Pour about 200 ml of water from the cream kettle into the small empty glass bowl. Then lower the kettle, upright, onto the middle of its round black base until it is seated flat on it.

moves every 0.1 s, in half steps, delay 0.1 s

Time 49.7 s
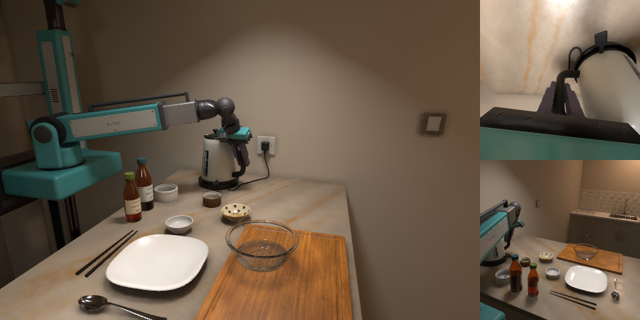C516 R506599556527590535414506551023e462539530

hold
R496500502498500500529
hold
hold
hold
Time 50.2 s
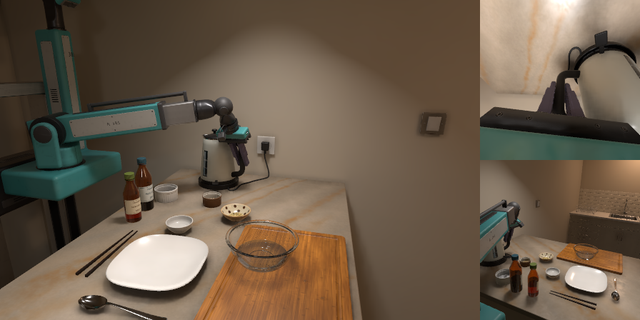C516 R505599557528590534414507551023e461539531

hold
R500500498500500500500
R495494495
R490480487
R483462478
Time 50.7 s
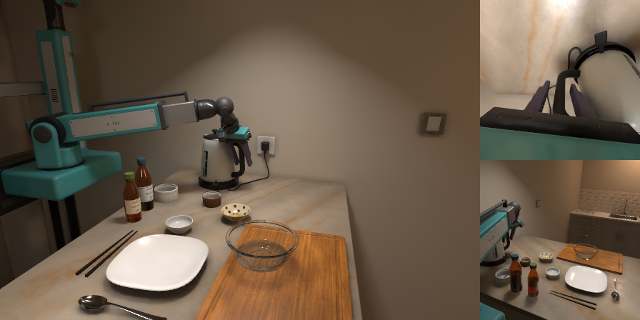C516 R505598556527590534414506551052e461537530

R476444467
R471430457
R466418450
R474416449
R492420449
